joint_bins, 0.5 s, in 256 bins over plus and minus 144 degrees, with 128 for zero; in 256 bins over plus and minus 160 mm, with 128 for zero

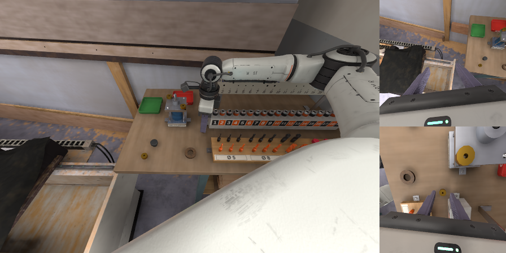R joints 89 55 -96 106 -93 83 0, 447 -261 48, 0 0 -100, 78 -62 0, 46. L joints 105 71 -65 118 -86 98 38, 450 310 325, 49 -9 -87, -17 -99 1, 85. Torso joints 345. Base. Head -26 50. Camera 139 -34 489, 57 -29 -77, -45 -90 0

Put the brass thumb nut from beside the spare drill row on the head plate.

128 127 125 127 127 125 128 92 128 128 128 128 128 128 128 168 127 128 128 128 128 128
